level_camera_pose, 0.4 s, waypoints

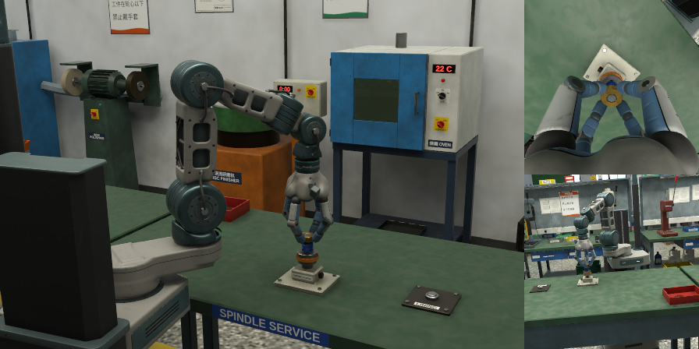R 98 546 1463, 0 100 0, -78 -1 62, 31, tips 0 -25 157, 25 0 158, 0 25 158, -25 0 157. Base. Camera 678, -1 26 97, 100 2 0
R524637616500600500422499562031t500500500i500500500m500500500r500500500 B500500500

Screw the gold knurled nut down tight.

R524637616500600500508500600016t500514494i477500488m500478489r522500489
